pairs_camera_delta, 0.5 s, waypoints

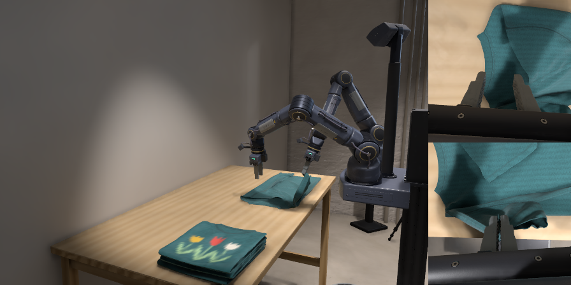R 476 155 1913, -34 93 15, 41 0 91, 3. L 226 163 1834, 9 95 30, 47 -31 83, 39. Base. Camera 604, 0 -99 -16

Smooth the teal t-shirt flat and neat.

R: position x=-19 y=-12 z=+3 rotation rx=-0.3 ry=-0.2 rz=-0.7 grip=-3 | L: position x=+0 y=+0 z=+0 rotation rx=+0.0 ry=-0.2 rz=+0.1 | base forward=+0 left=+0 turn_left=+0.0
